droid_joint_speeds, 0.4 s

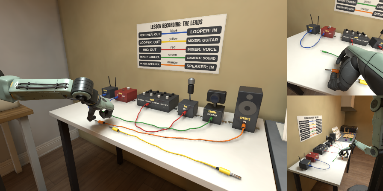R joints 67 -18 107 43 -79 -42, 336 -169 37, 16 40 -90, 93 -36 1, 21, tips 23 28 129, 22 84 130, 8 52 89, -14 48 79. Torso joints 742. Base. Camera -260 -622 375, 90 31 -30, 32 -95 -1

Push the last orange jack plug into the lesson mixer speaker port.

[0.08, 0.00, -0.03, 0.03, -0.05, -0.12, 0.82, 0.000, 0.000, 0.000, 0.000, 0.000, 0.000, 0.000, 0.000, 0.000, 0.000, 0.000, 0.000, 0.000, 0.000, 0.000, 0.000]
